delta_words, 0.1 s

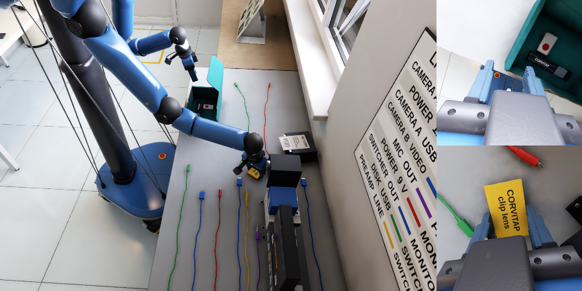R 167 961 700, 18 97 19, 77 -2 -64, 51. L -113 837 1187, 26 97 5, 19 0 -98, 47. Base. Camera 1720, 1 75 66, 100 -1 0

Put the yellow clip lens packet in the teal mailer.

R right 2 up 6 near 1 tipaway 1 tipleft 1 close 2 L right 2 near 1 tipaway 0 B500500500
